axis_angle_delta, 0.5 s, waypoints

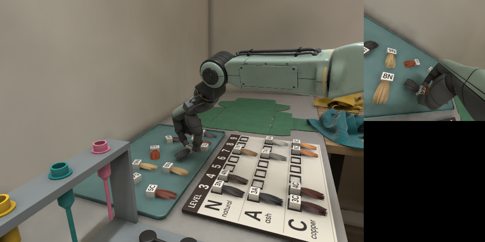R 633 257 844, 5 -14 -99, 95 32 0, 10, tips 20 35 148, 21 77 149, 8 52 85, -13 49 75. Base. Camera -6 514 1149, 89 -32 -32, -35 -94 -3

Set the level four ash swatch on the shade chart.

position: -2.1 -0.7 3.4; rotation: -0.01 0.02 1.00 19.0; gripper: 0.0; thumb: 0.1 1.6 -0.4; index: 0.2 -1.4 -0.4; middle: 0.0 0.0 -0.8; ring: 0.0 0.1 -0.6
base: 0.0 0.0 0.0
